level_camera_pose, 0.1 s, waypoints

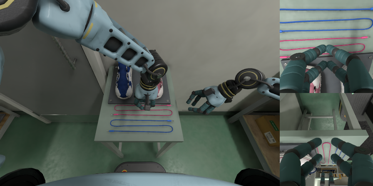R 241 480 255, -53 85 0, 0 0 -100, 17, tips 19 -16 131, 19 17 131, -19 17 131, -19 -16 131. L 15 457 254, -10 100 -2, -99 -9 4, 0, tips 19 5 132, 19 -7 132, -19 -5 131, -19 8 131. Base. Head 0 55. Camera 1371, 0 83 56, 100 0 0
R560620314447585500500500400017t500500500i500500500m500500500r500500500 L504614314490600498401491504000t500500500i500500500m500500500r500500500 B500500500 E500500

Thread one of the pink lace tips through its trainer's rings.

Rr500499500 L506614314489599500402489517000t500495498i500507497m500506498r500495498 E500499
